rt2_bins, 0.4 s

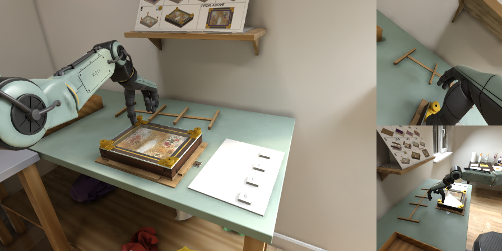R 565 425 73, 1 1 -100, 90 43 2, 84, tips 19 5 148, 31 108 150, 8 108 150, -13 49 80. Base. Camera 242 -281 411, 53 71 -46, 79 -61 -3

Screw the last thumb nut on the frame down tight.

0 132 130 128 128 128 128 69 128 128 128 128 128 128 128 128 128 128 128 128 128 128 128
